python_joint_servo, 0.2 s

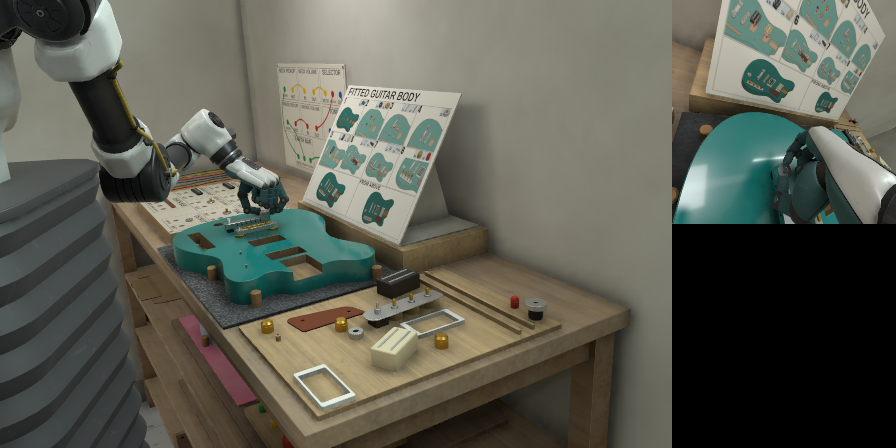R joints 32 -4 60 -40 -96 95, 522 -306 908, 1 0 -100, -10 -99 0, 8, tips 16 31 107, 18 62 108, 6 45 63, -10 42 57, -22 41 51. Torso joints 457. Base. Camera -728 -536 1272, 95 6 -30, 4 -100 -7
arm.servo_j([0.560, -0.064, 1.049, -0.702, -1.675, 1.661])
arm.gripper.move(0.008)
arm.move_thumb(0.016, 0.031, 0.107)
arm.move_index(0.018, 0.062, 0.108)
arm.move_middle(0.006, 0.045, 0.063)
arm.move_ring(-0.010, 0.042, 0.057)
arm.move_little(-0.022, 0.041, 0.051)
torso.move(0.457)
base.move(0.000, 0.000, 0.000)

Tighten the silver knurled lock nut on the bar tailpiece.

arm.servo_j([0.576, -0.062, 1.021, -0.696, -1.692, 1.703])
arm.gripper.move(0.000)
arm.move_thumb(0.020, 0.052, 0.094)
arm.move_index(0.023, 0.040, 0.094)
arm.move_middle(0.007, 0.044, 0.063)
arm.move_little(-0.021, 0.041, 0.052)
